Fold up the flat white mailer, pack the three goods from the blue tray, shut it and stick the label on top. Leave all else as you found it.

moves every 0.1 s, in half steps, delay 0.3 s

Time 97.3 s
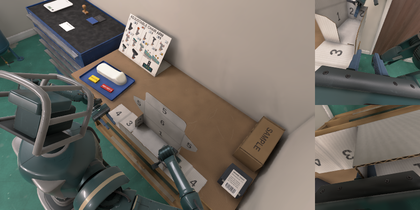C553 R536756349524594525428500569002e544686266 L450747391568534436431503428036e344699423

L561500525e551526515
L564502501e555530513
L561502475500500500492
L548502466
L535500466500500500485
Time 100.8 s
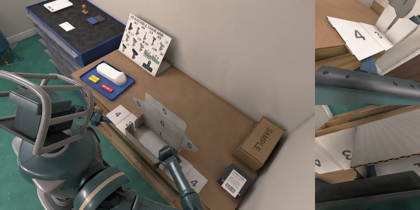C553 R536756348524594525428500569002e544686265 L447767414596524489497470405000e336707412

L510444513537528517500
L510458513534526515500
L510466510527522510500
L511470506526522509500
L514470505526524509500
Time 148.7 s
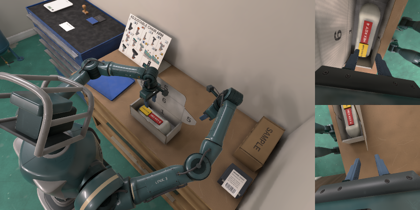C553 R568696380476594522569500573040e543662306 L501714413502600498431500427045e430671429

L423468570494500495500
L426468572494500495500
L432472574495500496500
L468474583497500498500
L508480590498500499500
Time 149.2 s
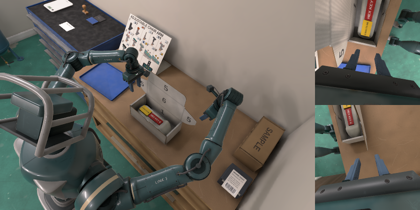C553 R568696380476594522569500573040e543663306 L480705433508599493431500427042e405669439

L546486589
L563492579
L545496546
hold
hold
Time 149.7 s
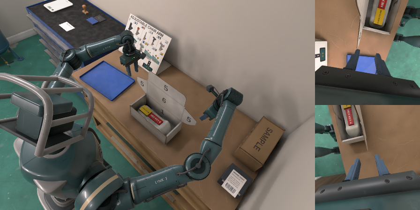C553 R568696380476595522569500572040e543663306 L479699456510599490431499428042e403667440

hold
L503502500
hold
hold
L503502500
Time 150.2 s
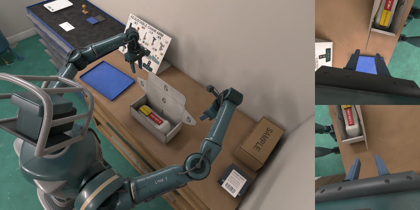C553 R568696380476595522569500573040e543663306 L483699460510599490431500428042e411666437

hold
hold
hold
R491532506499500502500 L503526500497500500496
R482566514499500502495 L507554498497500500491
R480582517499500502500 L508566496
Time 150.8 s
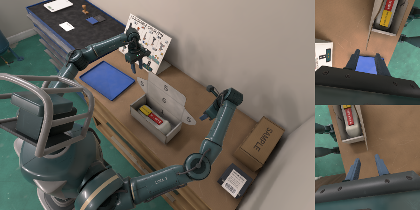C553 R568696380476595522569500573040e543663306 L483699459510599491431500428042e411666437

R480576517499500502492 L505560494500500500497
R482564514 L503548492
R486550512 L504536495
R492528507 L501520498
hold
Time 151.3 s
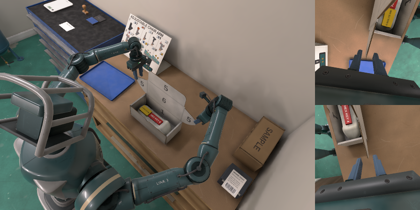C553 R564713384475594521569502572030e544670306 L485713458509599489431499428030e411672438

hold
R500500500500500500470 L500500500500500500470
hold
hold
hold
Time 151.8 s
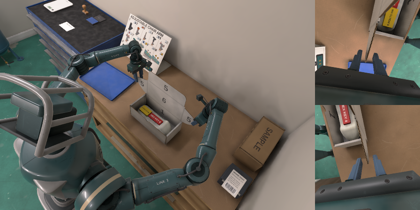C553 R562718385475594521569502572030e544674306 L485717458509599489431499428030e410674438

hold
hold
hold
hold
hold
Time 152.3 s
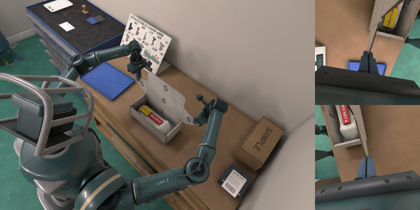C553 R562718385475594521569502573002e544674306 L485717458510599490431499427002e410674438

hold
L498498499
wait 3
R487500490501522498500 L492498487500478500500
R473500483501546498500 L486498475500454500500
R466500479501554498500 L485498466501446498500
R463500483500552500500 L488498466501448498500
R464500485500552500500e505488454 L489500464500448500500
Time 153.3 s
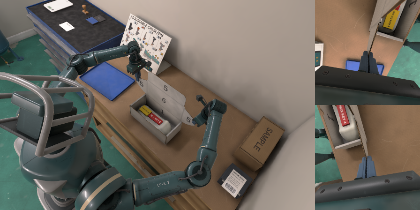C553 R561718384478595524577501564002e545674303 L484717457511599491440499420002e408674439

R461502489501552498500e503486460 L492500464501446498500
R460502493504552498500 L496502462502446497500
R460504497504552498500 L500502463502448497500
R460504500504550498500 L501502461501448496500
R460504500504550498500 L503502462502448494500
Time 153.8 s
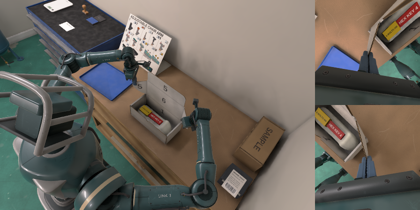C553 R551718379495594533598499518002e547672287 L480717448515599499487501401002e398674441

R461504506506550499500 L509502464502448494500
R463506510506550502500 L512502467502448494500
R465506517506552502500e498490533 L517504468500448493500
R466506519507552500500 L518504469500448493500e525498496
R466506519507552500500 L520502470502450491500
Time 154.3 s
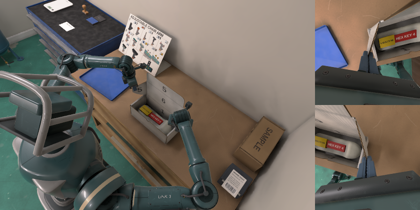C553 R541719379515592535595497468001e547670285 L481718438517598510537503407002e397674441

R468508516508548499500 L517504470503452490500
R471520506518534489500 L506516472513464480500
R475534494528520479500 L494530475526480472500
R480544487534508471500 L488538479532492467500
R485546486533502469500 L489538482533498469500
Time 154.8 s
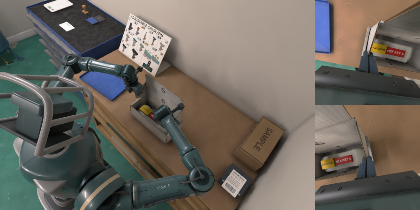C553 R532721383533589532569500428001e546669297 L485719431519596521576499435002e402674440

R490530493520500483500 L493524490520502480500
R497512498 L498506496
R500504500500498500500
L503498500500500500500
hold
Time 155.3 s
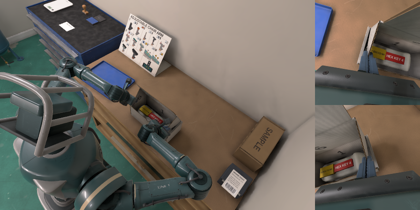C553 R528729381553568551565505424001e546678296 L482727426539581544579495438002e396681441

L501498498500500500518
hold
L500500500
hold
L494496501
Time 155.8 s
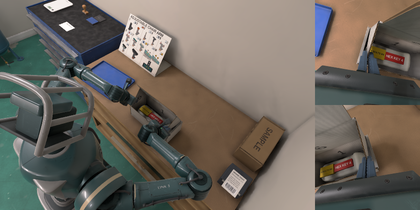C553 R528729381553568551566505425001e546678296 L482727426539581544579495439010e396681441

L472468507
L450440520500502500500
R500502500498498499500 L440438547500506503500
Re499500502 L444448568502512507511e409468495
R500500500497498500500 L470452560508530516500
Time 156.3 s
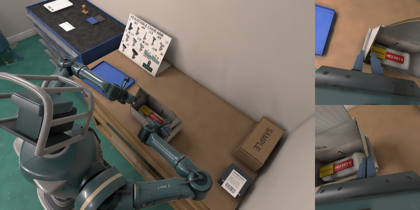C553 R528730381553568551566505425001e546678296 L478722427540581544579495438020e394680441

R501500498 L497456540512548524513
R501502498498498499500 L513458530513556527500
R501502498 L515460526514556528509
R501502498500498500500 L516460522515556526500
L516460522515558526509
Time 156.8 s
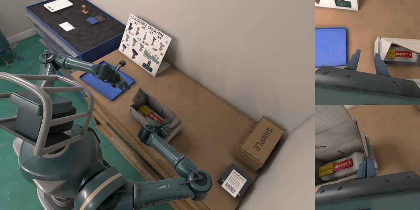C553 R528729380552568551567504426001e546678296 L470708441540583538558509419039e376672441

R501502498500498500500 L517462520514558528500
L518464519514556528509
R503502500498498499500 L525468514515556526500
L528470509515556526509
L532472507514558528500e549470494
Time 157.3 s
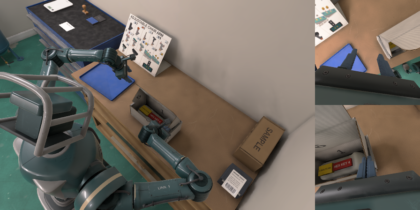C553 R528730380552568552568503427001e547678295 L474698447535589529504529405061e381666441

R503502500500498500500 L536474502514556528506
L550478487513550522500
R503502500500498500500 L565482466511540518500
L576488445507522510500
L584496428502508504500
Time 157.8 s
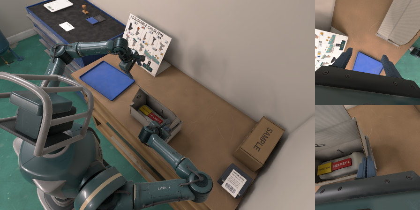C553 R529730380552568552569502428001e547677294 L483690448526593525449535422080e395659440

R502502501499498502500 L585500423
R503502500 L578502426
L546502455
R500502500500500500500 L515500486
L500500503
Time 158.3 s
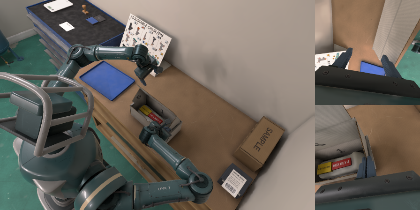C553 R529730380551568552570502429001e547677294 L505687431523594525435534432080e418654432

hold
L498504496
L485516484499500502500
L470532470496500505500
L467546468491500508500
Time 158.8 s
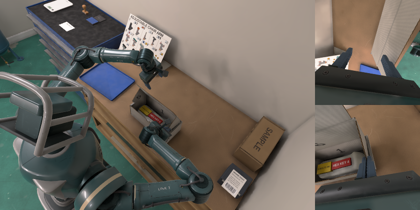C553 R529730380551568552570502429001e547677294 L508688427523594525435534432080e424654429

L473556473487500510500
L480568480485500514500
L485574486482500517500
L492576494481500518500
L498574499480500520500
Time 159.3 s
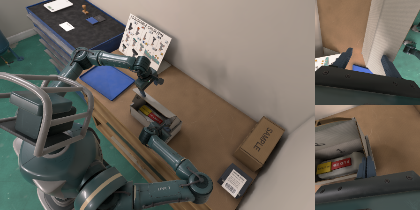C553 R529730380552567553570502429001e547678294 L502698419518597518434525430079e421657432

L505568506478500523500
L510560513476500525487
L505538506485500516500
L497518498
R500500500 L497506498
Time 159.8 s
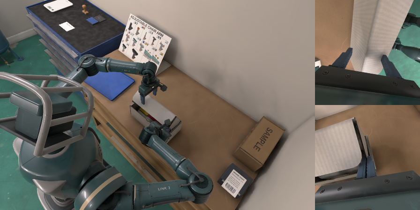C553 R529730380552567553570502429001e547678294 L501715419498600498432497427080e427667431

hold
L500504503501500498497
hold
hold
hold
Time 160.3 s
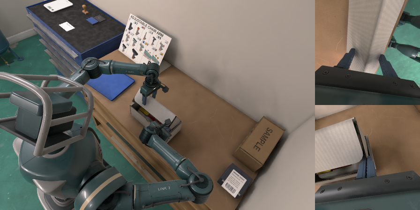C553 R529730380551568552570502429001e547677293 L501718419494600494432491427065e430670429

R500500500500500500514
hold
hold
hold
R493492492e501488498
R482476481
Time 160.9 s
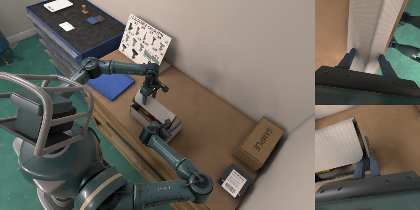C553 R529730380551568552570502429015e547677293 L501718419494600494432491427064e430670429

R491466468
R519470462
R539478457
R546478455
R548478456 L500506500505500496497
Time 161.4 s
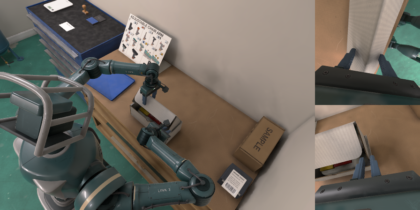C553 R527724375551568553570502429015e547674291 L501718419494600494432491427064e430670429

R547478457e488486422 L497514498515500486500
R537482467 L494520495520502480493
R516492485 L494520495522502477500
L494522495523500480497
L494522495523500480500
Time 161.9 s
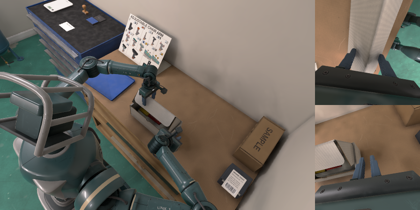C553 R540718363551568553570502429015e546672269 L501719419501600501432502427058e428670431

L492524494523500480500e474496511
L492524494523500480500
L497516498514502488500
L500508500
L502506501500500500500
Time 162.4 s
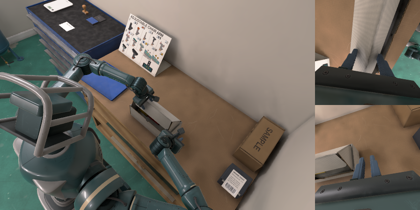C553 R541718362551568552570502429015e545671266 L499724417521595522435531431054e419669435

hold
hold
L500500500
hold
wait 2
L502502501
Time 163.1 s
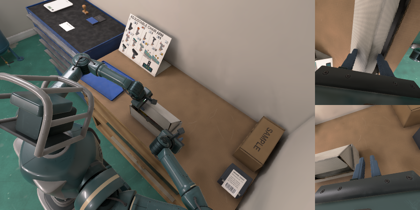C553 R541718362551568552570502429015e545672266 L499725416525593526436536432054e418669435

L500506500504500495500
L495520496515500486500
R501500498 L493528492522502481500
L495522496514502488500
hold
R502502501
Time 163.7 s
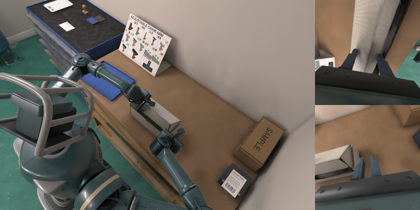C553 R541718362551568552570502429015e545671266 L498727416531589533439545435054e417670436

hold
L500506500494500505503
L497506498480500520500
L494502495466500532500
L492502494461500539500
L489506492461500539507
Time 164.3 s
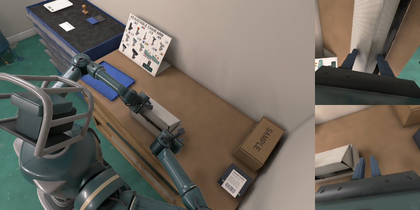C553 R541718361551568552570502429015e545672265 L497728415533588535440548436058e416671436

L485518486467500531500
L484534485477500520504
L485544486489500512500
L490542493
L494526495
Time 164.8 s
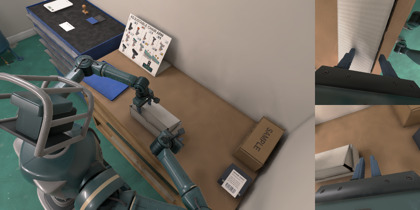C553 R541718361551568552570502429015e545672265 L495729413505600505432507427066e421672434

L497506498
L501480498
L510460497500500497483
L528456493500500487500
L543466489502500481467
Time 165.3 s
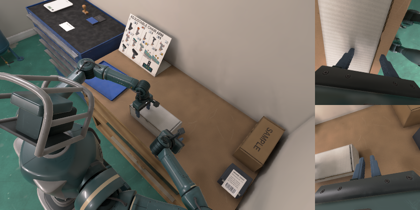C553 R541718362551568552570502429015e545672265 L493736411501600500431501427070e422676434

R500500500 L550476490501500478500
L551482488500500477467
L553484489500500477500
L554486488501500478468
L552486487502500477500
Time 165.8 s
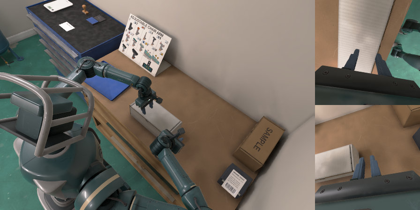C553 R541718362551568552570502429015e545672265 L501726409513599501432509427041e423673433

L546486489501500478500
L525490494500500487500
hold
L500500500
hold
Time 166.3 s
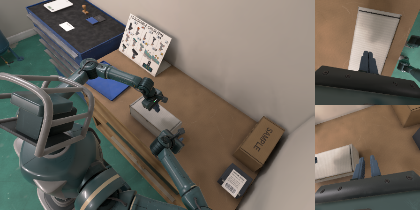C553 R541718362551568552570502429015e545672265 L515722405533594501435524427000e427673431

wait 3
R498500503500498500500
R494502508500498503500
R490502510504498505500
R486502515505496506500e501516506
R484502518506494509500e501520508 Le501494498
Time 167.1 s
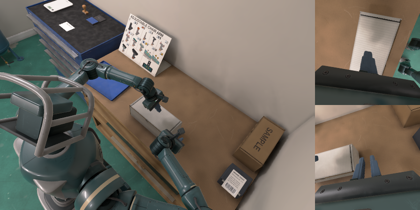C553 R541718362551568553571502429015e545672266 L516722405535594501436525427000e427673431

R480504523507494510500e503522510
R478502526509494512500e501524508
R474502528509494514500e500532513
R473500530511494516500e501532508
R472500531512494517500e500534510
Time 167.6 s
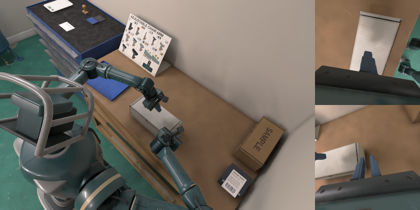C553 R537719366544569558573510432015e546675267 L516722405535594501436525427000e427673431

R471498533514494518500e500540507
R471496533514494521500e497544508
R473494533518494523500e492550504
R476492532518496526500e490552503
R480490530518498526500e489554502
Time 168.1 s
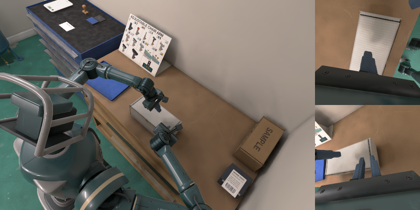C553 R529719375530568567574528438015e546685270 L516722405534594501436525427000e427673431

R485488526520502527500e486554499
R493488522521504528500e480558493
R504488518521506528500e476560492
R513488512523508530500e471562486
R525488506523510530500e467560481
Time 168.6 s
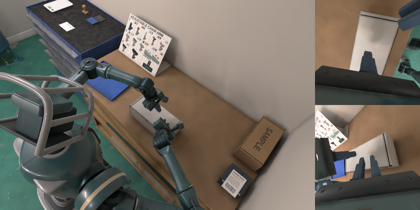C553 R523716383513561579565555447015e543699271 L516722405534594501436525427000e427673431

R534492498521514528500e462560477
R546496489523518527500e457556473
R557502480523520527500e454552468
R564508471521524526500e451550466
R573514459518526523500e447546463
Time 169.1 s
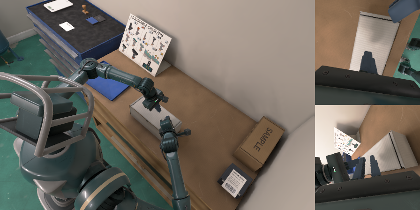C553 R528713386505545589541580457015e535715267 L516722405534594501436525427000e427673431

R578520448516528522500e444540461
R581526438514530521500e444534458
R582530426514532518500e442528457
R580534415511532516500e441522456
R578538408508532513500e441516456
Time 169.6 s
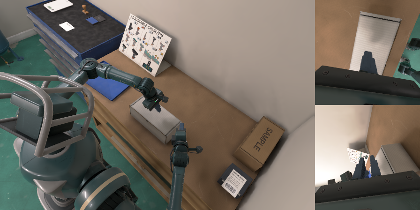C553 R546716376517531594512594467015e521728257 L516722405535594501436525427000e427673431

R573538402507532510500
R568536396504532508500
R560534393502532507500
R553530392501530506500e447500463
R547526393500528503500e455494464
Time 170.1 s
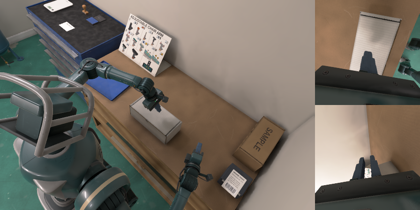C553 R568726352541526588490597477015e505733244 L516722405535594501436525427000e427673431

R540522395499526502500e457490468
R533518402497524500500e459490472
R527514410497522500500e464490475
R522512420497518500500e468490479
R517508430497516498500e473490483
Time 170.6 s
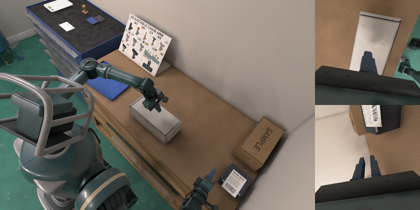C553 R582733322562527574480596482015e492731234 L516722405534594501436524427000e427673431

R511504441497514498500e478492486
R509502454497510500500e483494490
R507500468498506499500e490496493
R504502481498504499500e494498495
Re496500499
